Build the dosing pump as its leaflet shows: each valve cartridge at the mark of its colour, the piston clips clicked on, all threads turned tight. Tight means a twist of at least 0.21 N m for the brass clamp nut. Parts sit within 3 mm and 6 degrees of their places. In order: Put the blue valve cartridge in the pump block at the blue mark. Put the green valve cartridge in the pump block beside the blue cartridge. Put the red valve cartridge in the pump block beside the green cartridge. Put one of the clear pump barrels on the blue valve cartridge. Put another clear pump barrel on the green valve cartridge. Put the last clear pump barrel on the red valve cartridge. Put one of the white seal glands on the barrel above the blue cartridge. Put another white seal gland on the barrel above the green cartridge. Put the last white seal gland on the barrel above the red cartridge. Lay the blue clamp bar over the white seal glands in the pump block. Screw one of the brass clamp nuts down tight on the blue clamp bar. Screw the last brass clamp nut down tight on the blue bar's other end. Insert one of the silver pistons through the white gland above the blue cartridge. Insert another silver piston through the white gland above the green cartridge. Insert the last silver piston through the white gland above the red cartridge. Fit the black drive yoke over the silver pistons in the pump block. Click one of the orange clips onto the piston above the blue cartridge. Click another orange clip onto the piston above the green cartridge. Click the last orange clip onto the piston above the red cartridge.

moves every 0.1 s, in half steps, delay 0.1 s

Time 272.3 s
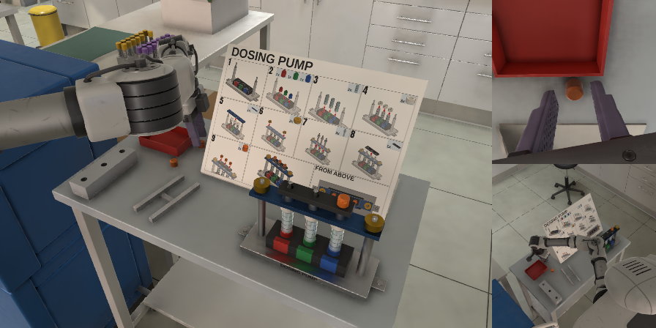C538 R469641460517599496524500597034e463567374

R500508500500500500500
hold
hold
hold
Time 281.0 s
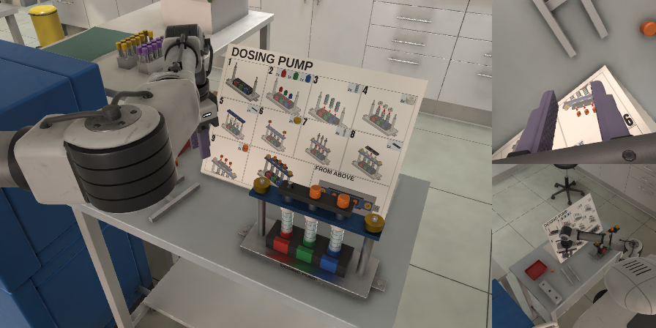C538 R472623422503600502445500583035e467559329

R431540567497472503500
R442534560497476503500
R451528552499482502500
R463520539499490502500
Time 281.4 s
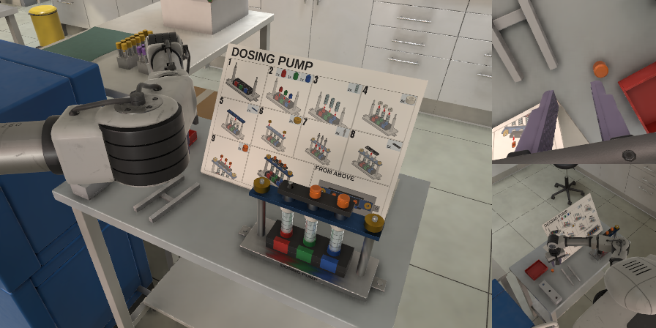C538 R457631436500600500430500571035e469565347

R472514529
R487506515500498500500e499498516
R494502505
R500500500
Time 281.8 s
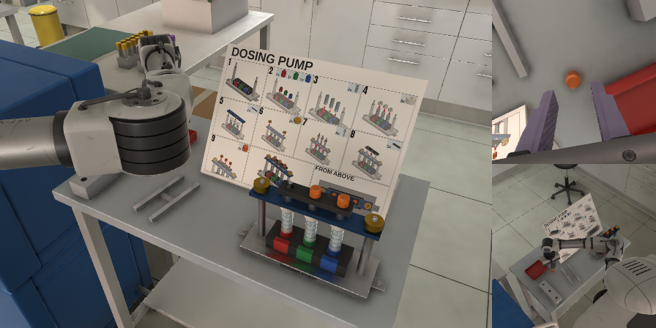C538 R453633440500600500428500569035e468566352

hold
hold
hold
R503514499
R503528499
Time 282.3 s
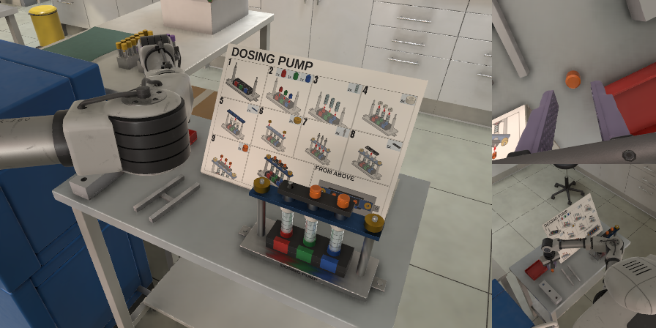C538 R454634440500600500428500569035e468566352

R502538501
R499538502
R500536500
R500528500501502498466
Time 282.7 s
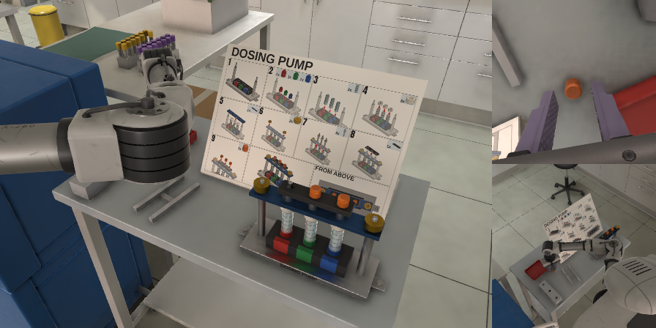C538 R454642440500600500428500569035e468571352

R500518500
R500508500
hold
hold
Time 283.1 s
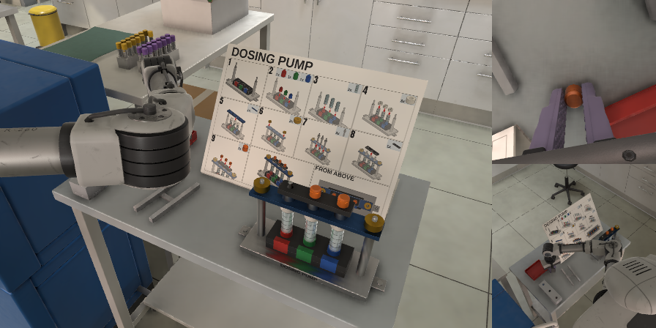C538 R454644440500600500429500570017e468572352

hold
R500486500e501486496
R503470497501500503500e502476494
R515454484e503474478
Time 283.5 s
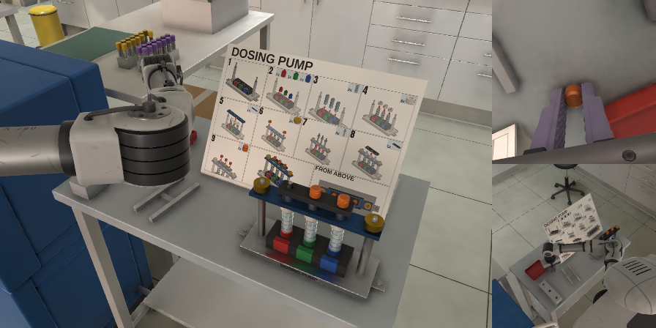C538 R454641440500600500428500570017e468569352

R530448470e504474461
R546442451
R559442439
R567440431
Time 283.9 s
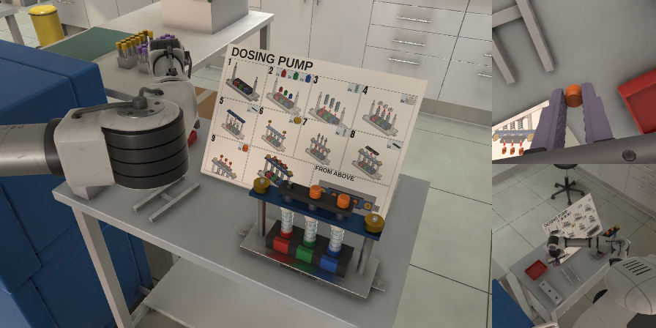C538 R461631433499600501428499570017e469565345

R569444425e493468427
R570450421e489466428
R570452421
R572454422
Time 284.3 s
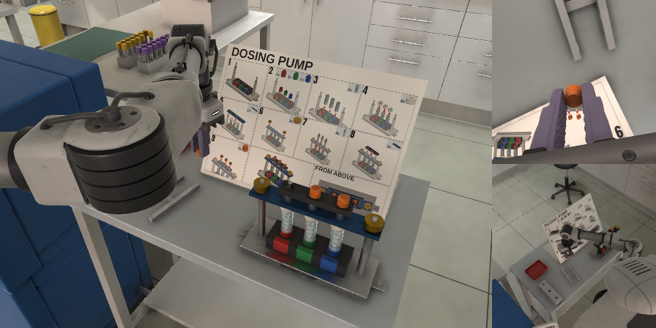C538 R477619415499600501428499570017e467558325

R572454422
R572456422e483478447
R572456422498500499500e483476455
R574454422e483478459
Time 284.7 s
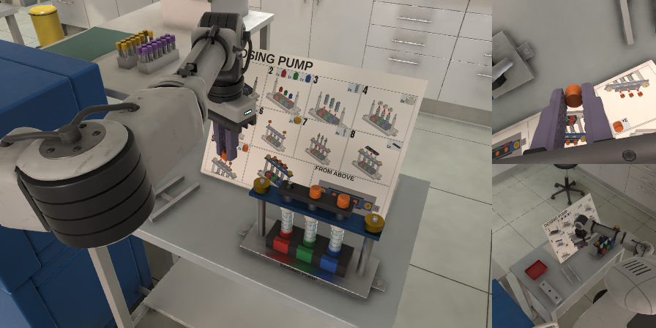C538 R492609399499600501428499570017e463554313

R574454422e484484464
R574452424e486482471
R570454428e488480479
R564458436
